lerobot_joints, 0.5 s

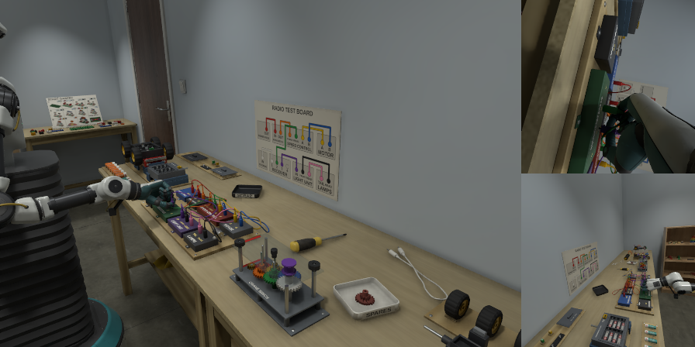R joints -16 33 111 7 -24 -40, 467 -394 48, 66 -54 -52, 67 74 9, 0, tips 12 38 106, 18 57 109, 7 45 62, -10 43 56, -22 41 51. Torso joints 341. Base. Camera 73 -1526 533, 54 79 -31, 82 -57 -3
{"j1.pos": -15.5, "j2.pos": 32.6, "j3.pos": 110.7, "j4.pos": 7.1, "j5.pos": -23.5, "j6.pos": -40.0, "grip.pos": 0, "thumb_x.pos": 12.5, "thumb_y.pos": 37.5, "thumb_z.pos": 105.6, "index_x.pos": 18.2, "index_y.pos": 57.3, "index_z.pos": 109.1, "middle_x.pos": 6.9, "middle_y.pos": 45.3, "middle_z.pos": 62.1, "ring_x.pos": -9.7, "ring_y.pos": 43.0, "ring_z.pos": 55.8, "little_x.pos": -21.9, "little_y.pos": 41.5, "little_z.pos": 50.6, "t1.pos": 340.7, "forward.pos": 0.0, "left.pos": 0.0, "turn_left.pos": 0.0}

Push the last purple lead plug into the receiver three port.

{"j1.pos": -15.8, "j2.pos": 32.0, "j3.pos": 109.4, "j4.pos": 7.2, "j5.pos": -23.4, "j6.pos": -40.7, "grip.pos": 0, "thumb_x.pos": 20.8, "thumb_y.pos": 61.6, "thumb_z.pos": 87.5, "index_x.pos": 24.6, "index_y.pos": 31.3, "index_z.pos": 88.7, "middle_x.pos": 6.8, "middle_y.pos": 45.4, "middle_z.pos": 62.2, "ring_x.pos": -10.1, "ring_y.pos": 43.4, "ring_z.pos": 55.5, "little_x.pos": -21.5, "little_y.pos": 41.5, "little_z.pos": 50.6, "t1.pos": 340.1, "forward.pos": 0.0, "left.pos": 0.0, "turn_left.pos": 0.0}
